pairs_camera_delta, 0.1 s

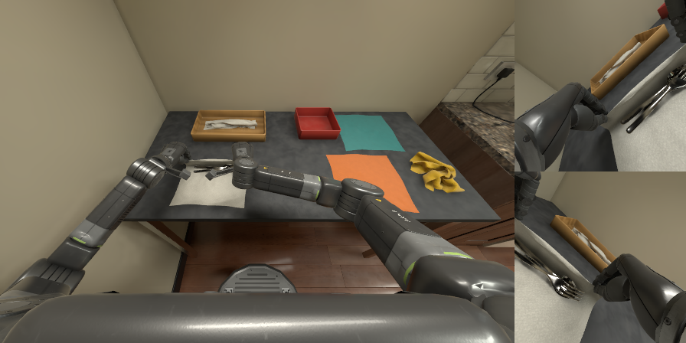R -69 -51 699, 0 21 98, -17 -96 21, 0, tips 14 43 125, 22 52 126, 4 50 125, -12 47 122, -28 49 109. L -288 -53 707, 0 21 98, -17 96 -20, 0, tips 15 -40 125, 21 -50 126, 5 -49 125, -13 -47 122, -28 -49 109. Base. Head 0 53. Camera 592, 0 -60 -80

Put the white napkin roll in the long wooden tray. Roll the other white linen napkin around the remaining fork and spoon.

R: position x=-1 y=+9 z=-4 rotation rx=+2.7 ry=+0.1 rz=-0.1 thumb thumb_x=+5 thumb_y=+36 thumb_z=-20 index index_x=-3 index_y=-22 index_z=-11 middle middle_x=+1 middle_y=-10 middle_z=-5 ring ring_x=+0 ring_y=+0 ring_z=+0 little little_x=+0 little_y=+1 little_z=+0 | L: position x=+0 y=+9 z=-4 rotation rx=+2.4 ry=+0.0 rz=-0.1 grip=+1 thumb thumb_x=+5 thumb_y=-39 thumb_z=-21 index index_x=-3 index_y=+22 index_z=-11 middle middle_x=+0 middle_y=+10 middle_z=-6 ring ring_x=+0 ring_y=-1 ring_z=+0 little little_x=+0 little_y=+0 little_z=+0
